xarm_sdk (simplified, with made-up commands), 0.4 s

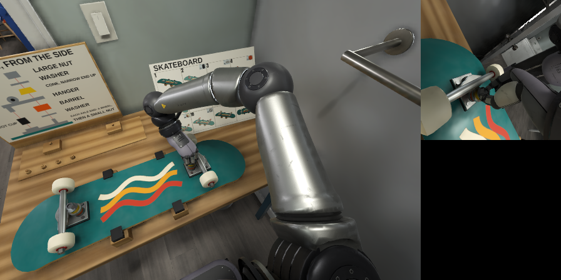R 441 -112 122, 0 0 -100, -94 -35 0, 4, tips 14 27 104, 13 51 105, 5 37 61, -8 34 54. Base. Head -25 52. Camera 120 -33 637, 56 -26 -79, -42 -91 0
arm.set_servo_cartesian([441.3, -111.5, 121.7, 179.9, 0.0, -69.6])
arm.set_gripper_position(41)
arm.move_thumb(14.1, 27.3, 104.1)
arm.move_index(13.0, 50.6, 105.5)
arm.move_middle(5.4, 36.9, 60.7)
arm.move_ring(-8.1, 33.9, 53.5)
base.move(0.0, 0.0, 0.0)
head.move(-24.9, 51.9)

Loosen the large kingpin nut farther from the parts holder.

arm.set_servo_cartesian([441.2, -111.4, 122.1, 179.9, 0.1, -56.3])
arm.set_gripper_position(0)
arm.move_thumb(17.1, 60.2, 86.6)
arm.move_index(20.9, 16.9, 84.7)
arm.move_middle(5.4, 36.9, 56.5)
arm.move_ring(-8.1, 33.9, 50.8)
